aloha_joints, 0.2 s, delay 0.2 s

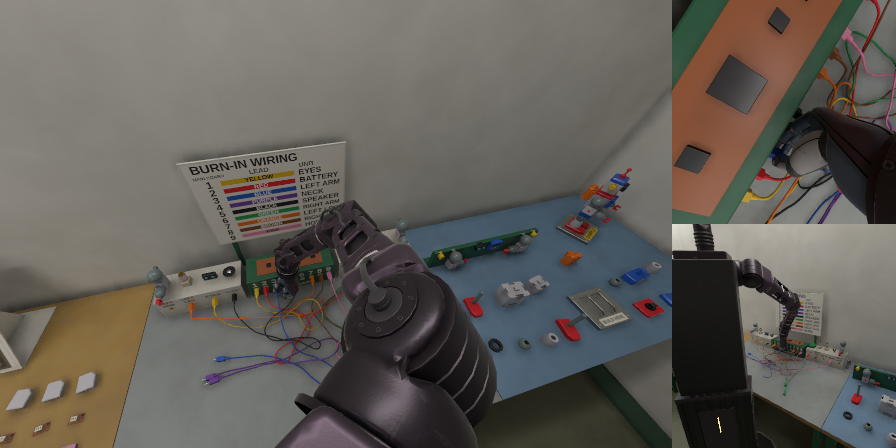R joints 49 49 -98 57 -78 38 -34, 462 -330 49, 56 47 -69, -61 -32 -72, 4, tips 11 31 104, 22 47 106, 6 49 105, -8 36 47, -18 35 43. Torso joints 833. Base. Head -60 46. Camera 90 -72 795, 35 -60 -72, -87 -50 0
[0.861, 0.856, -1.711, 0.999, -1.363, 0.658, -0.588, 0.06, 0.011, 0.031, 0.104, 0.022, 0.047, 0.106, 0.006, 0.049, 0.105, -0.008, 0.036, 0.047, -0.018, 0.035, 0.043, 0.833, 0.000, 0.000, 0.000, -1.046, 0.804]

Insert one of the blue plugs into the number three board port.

[0.860, 0.827, -1.682, 0.919, -1.324, 0.690, -0.657, 0.00, 0.019, 0.068, 0.081, 0.015, 0.024, 0.094, 0.004, 0.029, 0.093, -0.008, 0.036, 0.047, -0.018, 0.035, 0.043, 0.833, 0.000, 0.000, 0.000, -1.044, 0.805]
